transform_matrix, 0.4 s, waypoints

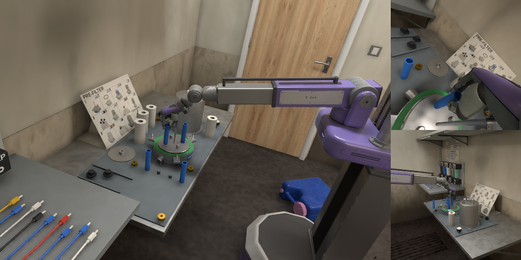R 847 86 876, 1 -4 -100, 100 1 1, 15, tips 15 32 122, 24 61 122, 8 63 123, -8 29 64, -17 31 56. Base. Camera 532 1252 1555, 13 -86 -49, -96 -22 14
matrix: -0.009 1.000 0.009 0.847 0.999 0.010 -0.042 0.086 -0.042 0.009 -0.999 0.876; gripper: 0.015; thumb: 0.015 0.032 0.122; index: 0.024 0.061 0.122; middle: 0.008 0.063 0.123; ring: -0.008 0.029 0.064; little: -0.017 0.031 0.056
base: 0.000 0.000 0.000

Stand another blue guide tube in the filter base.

matrix: -0.009 1.000 0.009 0.846 0.999 0.010 -0.042 0.086 -0.042 0.008 -0.999 0.867; gripper: 0.000; thumb: 0.019 0.060 0.109; index: 0.022 0.050 0.118; middle: 0.005 0.047 0.115; ring: -0.009 0.029 0.063; little: -0.016 0.031 0.057
